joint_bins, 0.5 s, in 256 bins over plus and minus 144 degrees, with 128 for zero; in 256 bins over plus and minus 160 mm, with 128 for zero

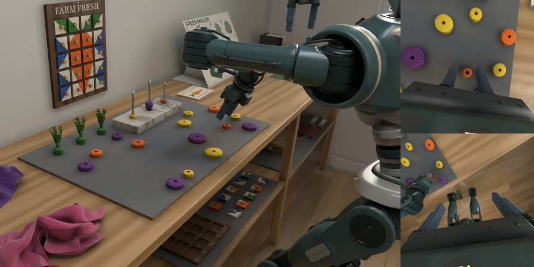R joints 129 36 -100 102 -57 97 -114, 396 -130 1143, 0 0 -100, 0 -100 0, 110. L joints 90 31 -108 112 -123 76 99, 474 105 861, 43 7 -90, 17 -99 0, 40. Torso joints 366. Base. Camera -383 1031 1366, 66 -63 -42, -67 -74 6

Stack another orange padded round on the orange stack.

128 128 128 128 128 128 128 255 127 127 128 129 127 128 129 93 128 128 128 128
